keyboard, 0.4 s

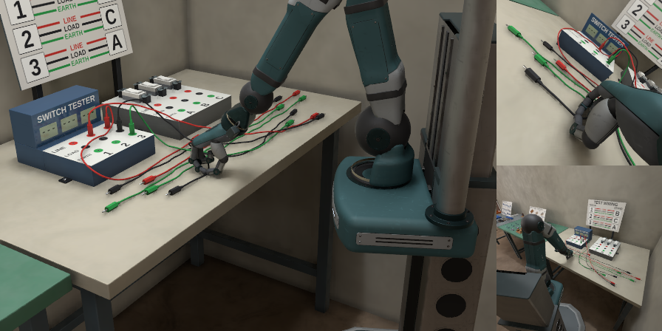R -104 671 1368, -6 99 -10, -87 0 49, 0, tips 18 38 106, 20 51 107, 6 44 64. Base. Camera 667, 0 43 90, 100 1 0

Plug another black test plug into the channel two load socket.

> z21 thumb -2 -19 3 index -3 17 2 middle 0 1 8
